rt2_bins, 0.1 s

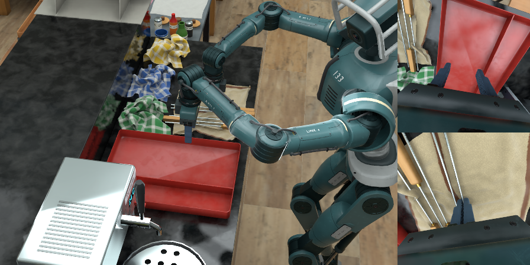R 517 -67 19, 0 0 -100, 2 -100 0, 3. L 551 217 143, 1 0 -100, 0 100 0, 60. Base. Camera 341 1548 1359, 10 -73 -67, -99 -15 1

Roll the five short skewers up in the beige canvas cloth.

0 128 128 132 128 128 128 255 128 128 128 128 128 128 116 128 128 128
